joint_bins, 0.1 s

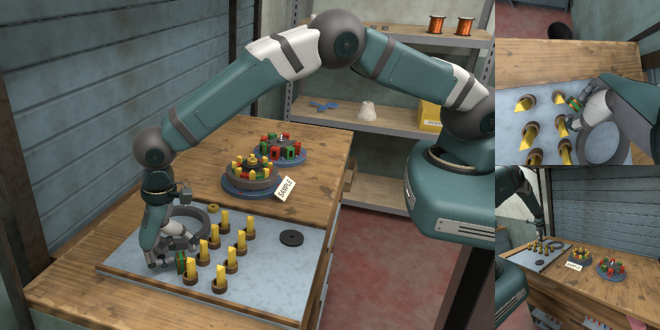R joints -29 59 67 54 -11, 566 289 47, -47 -38 -80, 62 51 -60, 15, tips 16 26 122, 17 69 108, 6 43 74. Torso joints 656. Base. Camera 270 846 571, 25 -85 -46, -95 -30 3

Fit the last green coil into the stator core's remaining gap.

128 128 128 128 128 39 128 129 127 128 128 128 128 128 128 128 128 128 128
